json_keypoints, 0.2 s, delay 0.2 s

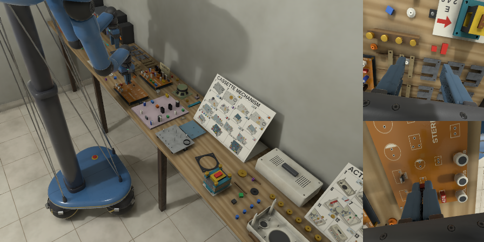R 391 92 47, 0 0 -100, -100 -1 0, 8. L 446 370 180, 0 0 -100, 0 100 0, 60. Base. Camera -253 -1360 1068, 46 60 -65, 82 -58 4
{"right": {"points": [391.3, 92.1, 167.0, 404.9, 92.3, 47.0, 377.4, 91.9, 47.0]}, "left": {"points": [446.2, 370.0, 300.2, 445.8, 409.7, 180.1, 445.6, 330.2, 180.2]}, "base": [0.0, 0.0, 0.000]}

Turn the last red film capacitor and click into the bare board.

{"right": {"points": [390.5, 91.9, 158.1, 400.6, 92.0, 38.1, 380.6, 91.7, 38.1]}, "left": {"points": [446.0, 369.4, 300.5, 445.7, 409.1, 180.5, 445.5, 329.6, 180.5]}}
